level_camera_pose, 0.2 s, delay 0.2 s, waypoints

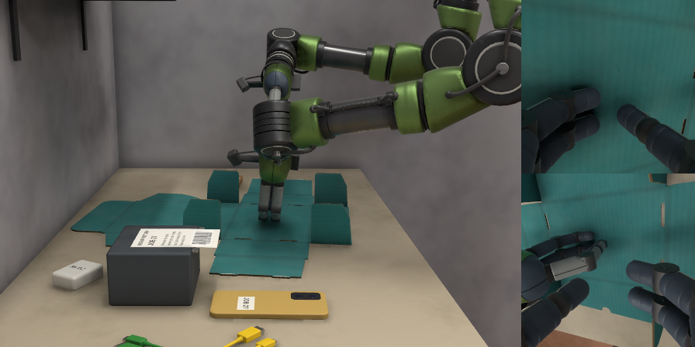R 28 218 1238, -6 89 -46, 11 46 88, 29, tips 0 -23 145, 12 22 146, -12 22 147. L 21 339 1145, -5 92 39, 12 -38 92, 12, tips 0 16 145, 12 -14 147, -12 -13 146. Base. Camera 363, 0 23 97, 100 0 0
R507554559494589454511546588029t500500500i500500500m500500500 L505585536495592539512462592012t500500500i500500500m500500500 B500500500

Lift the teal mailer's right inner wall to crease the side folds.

R507562581481589458537547580035t500497500i500503500m500503500 L506587536494592538514463592024i500500501m500475505 B501500500
